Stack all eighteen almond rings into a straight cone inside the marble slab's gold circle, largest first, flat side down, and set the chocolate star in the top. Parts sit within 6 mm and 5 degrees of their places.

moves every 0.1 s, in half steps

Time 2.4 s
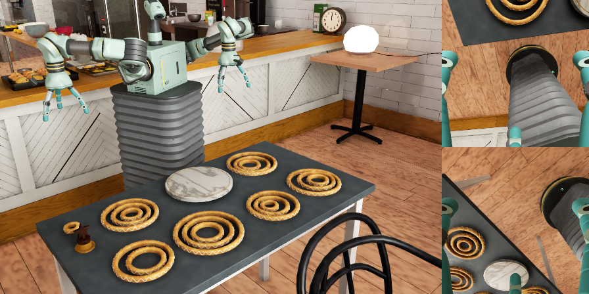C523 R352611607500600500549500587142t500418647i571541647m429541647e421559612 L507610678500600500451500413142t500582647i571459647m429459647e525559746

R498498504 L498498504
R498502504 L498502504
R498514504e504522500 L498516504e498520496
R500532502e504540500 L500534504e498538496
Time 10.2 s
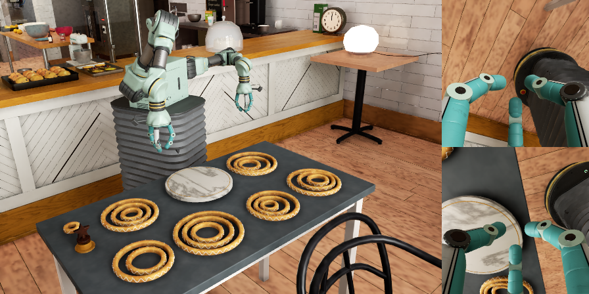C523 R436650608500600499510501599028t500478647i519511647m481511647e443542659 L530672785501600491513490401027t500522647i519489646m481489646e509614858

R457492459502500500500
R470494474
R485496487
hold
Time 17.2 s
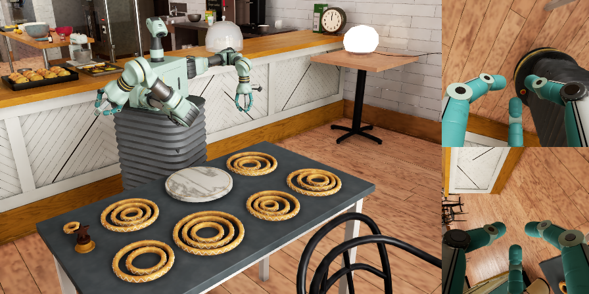C523 R384609610429564530543573447028t500478647i519511647m481511647e461622627 L530673785501600491513491401027t500522647i519489646m481489646e509614859

R423432598539548519500e404530427
R439426605537554515500e399526431
R459426605535558514500e391526436
R482424606533562510500e388520442
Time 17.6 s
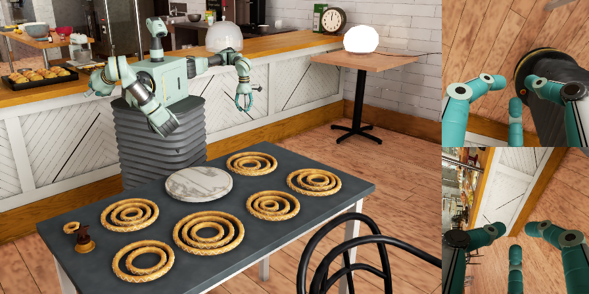C523 R374596630440546565519588456028t500478647i519511647m481511647e442627614 L529673785501600491513491401027t500522647i519489646m481489646e509613858

R503426600529566506500e382516448
R523430593522570504500e370508453
R540436583518574501500e369504461
R555446570512574499500e363498470
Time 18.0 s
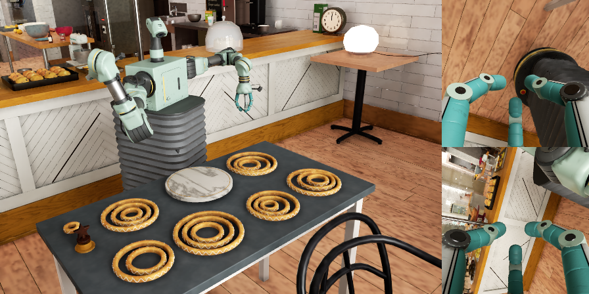C523 R380584647474534590500593464028t500478647i519511647m481511647e419629605 L529672785501600491513491401027t500522647i519489646m481489646e509614858

R566456553504574502500e358492478
R568468531499568512500e355494488
R559482510498556528500e358500500
R542490495503538542500e370502509
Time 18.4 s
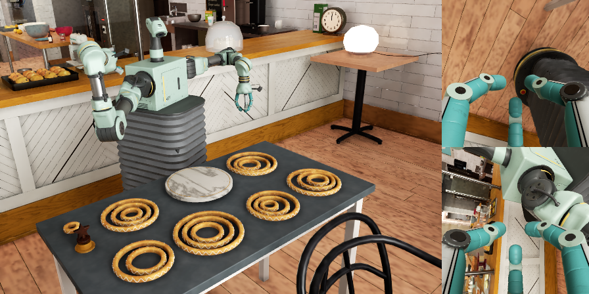C523 R393578652507534594477592469028t500478647i519511647m481511647e393628603 L529672785501600491513491401027t500522647i519489646m481489646e510613858

R527494490510524551500e387500514
R521494488514514555500e405490515
R521492488514510557500e415478516
R525490490514510557500e421468518
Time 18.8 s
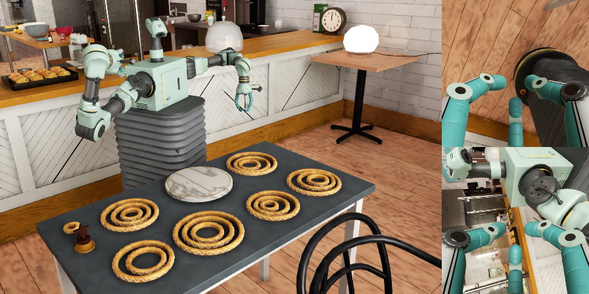C523 R398577649505528596444580480028t500478647i519511647m481511647e374627606 L529672785501600491513491401027t500522647i519489646m481489646e510614858

R527490490514510557500e425456519
R533492490514508557500e435446519
R539492489514508557500e449440518
R543494491512506557500e461434515
